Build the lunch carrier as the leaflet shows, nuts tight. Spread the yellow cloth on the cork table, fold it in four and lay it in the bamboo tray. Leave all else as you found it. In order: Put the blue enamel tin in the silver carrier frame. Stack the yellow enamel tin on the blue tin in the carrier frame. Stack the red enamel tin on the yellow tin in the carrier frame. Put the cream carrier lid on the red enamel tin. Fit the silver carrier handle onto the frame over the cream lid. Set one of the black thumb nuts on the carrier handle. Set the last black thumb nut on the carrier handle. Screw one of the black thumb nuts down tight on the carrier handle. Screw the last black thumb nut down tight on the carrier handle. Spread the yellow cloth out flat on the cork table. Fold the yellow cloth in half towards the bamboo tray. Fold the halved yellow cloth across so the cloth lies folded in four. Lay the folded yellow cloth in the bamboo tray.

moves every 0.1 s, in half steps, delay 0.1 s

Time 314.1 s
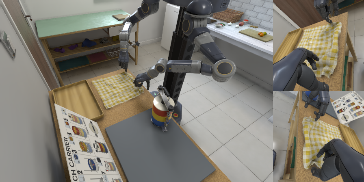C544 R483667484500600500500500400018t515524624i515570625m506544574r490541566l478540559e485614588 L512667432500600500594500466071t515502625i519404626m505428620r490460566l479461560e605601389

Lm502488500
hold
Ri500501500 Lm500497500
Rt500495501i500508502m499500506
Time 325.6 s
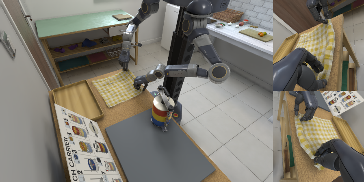C544 R483667485500600500480500402000t518551623i523566624m505557626r490543556l478542551e493620588 L509676438492600503591509460023t515484624i521446626m504446625r490460566l479461560e603607391

L531500492499500498500
L518504496496500489500
L503506501492500484500
L496504501494500487500t501502501
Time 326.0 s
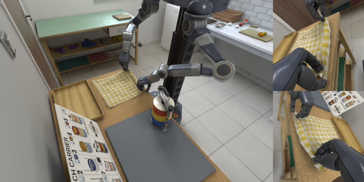C544 R483667485500600500480500402000t519552623i523566625m505556625r490543556l478542551e493620588 L515676437497600501591503460024t515484624i521446626m504446625r490460566l479461560e607603391

hold
hold
Lt500499500
hold
hold
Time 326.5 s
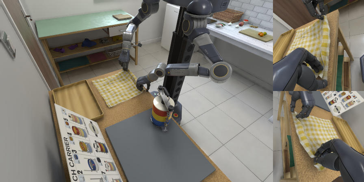C544 R483667485500600500480500402000t519552623i523566625m505556625r490543556l478542551e493620588 L514676437501600500591499460025t515486625i521447625m504446625r490460566l479461560e604605390

L502490499
L503478501
L504474507501506502500
L506480513501514502500
